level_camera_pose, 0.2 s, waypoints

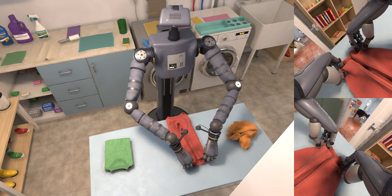R 182 1219 523, 14 99 5, 63 -5 -77, 0, tips 17 44 122, 20 58 126, 4 58 125, -13 52 122, -27 54 109. L 292 1220 557, -14 99 -2, 17 5 98, 0, tips 16 -46 121, 22 -59 125, 4 -56 124, -13 -52 122, -27 -54 109. Base. Camera 1237, -5 75 66, 100 6 0
R546805381514599505563495423000t500500500i500500500m500500500r500500500l500500500 L573805389486599498517505598000t500500500i500500500m500500500r500500500l500500500 B500500500

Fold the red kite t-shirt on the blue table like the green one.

R545801382513599506563496423001t502522489i499482493m500492497 L573801390t503480490i498517493m501505498l500500499
